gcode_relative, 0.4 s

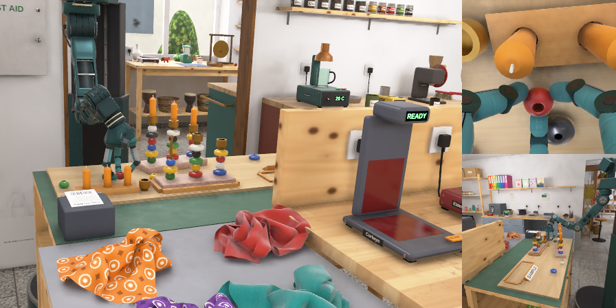R 499 268 49, 0 0 -100, -9 -100 0, 25, tips 0 -21 152, 18 10 152, -18 10 152. Base. Camera 1950 678 525, -97 -5 -26, -7 100 6

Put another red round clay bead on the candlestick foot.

G91 G1 X-1.0 Y6.3 Z81.5 A0.0 B0.0 C0.0 S9.3
M100 (thumb) 0.0 1.8 -1.9
M100 (index) -2.5 -2.4 -2.3
M100 (middle) 3.6 -1.9 -2.5
